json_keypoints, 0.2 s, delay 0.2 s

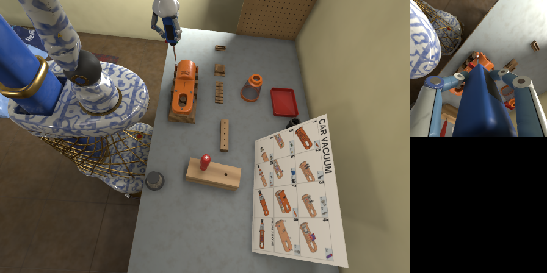R 322 212 1024, 12 0 -99, 97 22 12, 42, tips 0 -27 145, 27 16 146, -24 14 146. Base. Camera 434 -481 1582, 6 44 -90, 100 5 8
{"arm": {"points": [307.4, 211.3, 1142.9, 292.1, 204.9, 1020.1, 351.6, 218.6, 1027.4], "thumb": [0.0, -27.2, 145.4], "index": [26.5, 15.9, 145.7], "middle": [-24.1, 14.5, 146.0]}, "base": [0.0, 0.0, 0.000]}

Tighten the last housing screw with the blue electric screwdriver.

{"arm": {"points": [303.6, 217.8, 1132.5, 295.3, 213.1, 1010.6, 340.7, 223.6, 1016.1], "thumb": [0.0, 7.2, 125.7], "index": [-16.4, -8.2, 113.7], "middle": [17.0, -10.4, 112.0]}, "base": [0.2, 0.0, 0.000]}
